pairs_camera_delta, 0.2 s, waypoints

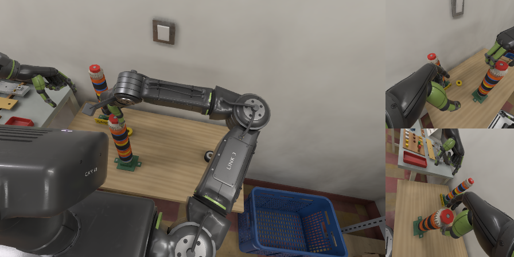R -259 -39 665, -13 60 79, -69 -63 36, 52, tips 15 13 125, 24 80 126, 6 81 125, -10 40 66, -22 39 59. L -444 -111 683, 33 73 60, -45 68 -58, 48, tips 15 -4 125, 15 -90 126, 6 -43 74, -10 -41 66, -22 -39 59. Base. Camera 868, 13 -60 -79

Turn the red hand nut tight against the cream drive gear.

R: position x=-1 y=+0 z=+0 rotation rx=+2.0 ry=-10.3 rz=-13.7 grip=+1 thumb thumb_x=+0 thumb_y=-1 thumb_z=+0 index index_x=+0 index_y=+1 index_z=-1 middle middle_x=+0 middle_y=+1 middle_z=+0 ring ring_x=+0 ring_y=+0 ring_z=+0 little little_x=+0 little_y=+0 little_z=-1 | L: position x=+0 y=+0 z=+0 grip=-1 thumb thumb_x=+0 thumb_y=+0 thumb_z=+0 index index_x=+0 index_y=-1 index_z=+0 middle middle_x=+0 middle_y=+0 middle_z=-1 little little_x=+1 little_y=+0 little_z=+0
